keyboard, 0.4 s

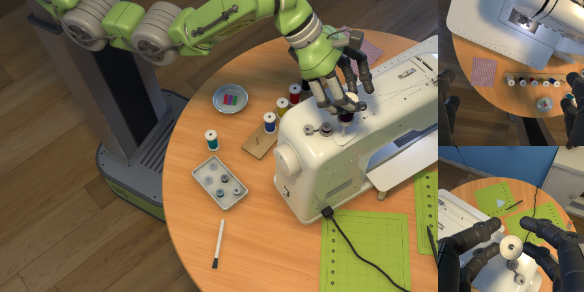R 150 778 532, 55 79 -28, -45 0 -89, 21, tips 18 -19 146, 18 18 146, -18 21 147, -18 -22 148. L 260 822 870, 2 99 -13, -61 -9 -79, 126, tips 18 74 147, 18 -74 147, -18 -74 147, -18 74 147. Camera 1234, -10 86 50, 99 11 0

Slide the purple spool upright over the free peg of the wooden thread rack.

R> r1 middle 0 -2 -1 ring 0 3 -2
